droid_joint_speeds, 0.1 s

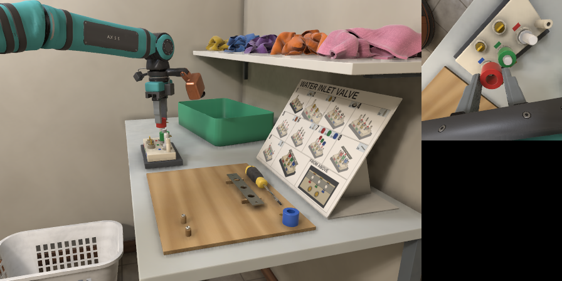R joints -22 17 81 0 83 72, 774 279 146, 0 -1 -100, 77 64 0, 33. Camera 323 -680 376, 54 80 -28, 83 -56 -1

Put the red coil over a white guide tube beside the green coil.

[-0.14, 0.24, -0.35, -0.01, 0.09, 0.82, 0.79]
